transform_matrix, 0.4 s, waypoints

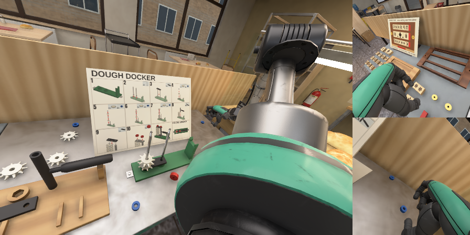R 258 -748 63, 30 -17 -94, 80 -49 35, 29, tips 16 17 107, 16 77 107, 6 43 74, -10 40 66, -21 39 60. L 548 203 282, 13 -23 -97, -87 -49 0, 17, tips 15 -25 124, 15 -70 126, 6 -43 74, -10 -40 66, -21 -39 59. Base. Head -59 25. Camera 172 -79 425, 33 -77 -54, -82 -52 24
right matrix: 0.519 0.799 0.305 0.258 0.855 -0.491 -0.170 -0.748 0.014 0.348 -0.937 0.063; gripper: 0.029; thumb: 0.016 0.017 0.107; index: 0.016 0.077 0.107; middle: 0.006 0.043 0.074; ring: -0.010 0.040 0.066; little: -0.021 0.039 0.060
left matrix: 0.476 -0.870 0.130 0.548 -0.840 -0.494 -0.227 0.203 0.261 -0.002 -0.965 0.282; gripper: 0.017; thumb: 0.015 -0.025 0.124; index: 0.015 -0.070 0.126; middle: 0.006 -0.043 0.074; ring: -0.010 -0.040 0.066; little: -0.021 -0.039 0.059
base: 0.000 0.000 0.000
head: -1.025 0.437

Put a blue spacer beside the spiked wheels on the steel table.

right matrix: 0.186 0.928 0.323 0.302 0.940 -0.072 -0.333 -0.752 -0.286 0.365 -0.886 0.063; thumb: 0.015 0.017 0.107
left thumb: 0.015 -0.024 0.124; index: 0.015 -0.069 0.126; ring: -0.010 -0.040 0.065
